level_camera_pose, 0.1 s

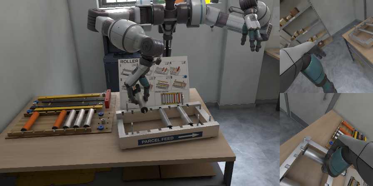R -19 489 993, 21 98 2, -97 21 -14, 12, tips 21 36 153, 23 81 155, 9 55 79. L 601 332 1311, 0 100 0, -4 0 100, 119, tips 21 14 152, 30 -130 154, 6 -130 154. Base. Camera 1512, -2 42 91, 100 5 0
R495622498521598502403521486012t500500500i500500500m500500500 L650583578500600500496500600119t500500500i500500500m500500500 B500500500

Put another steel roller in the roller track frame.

R507624497521598502403521486000t502521494i503478493
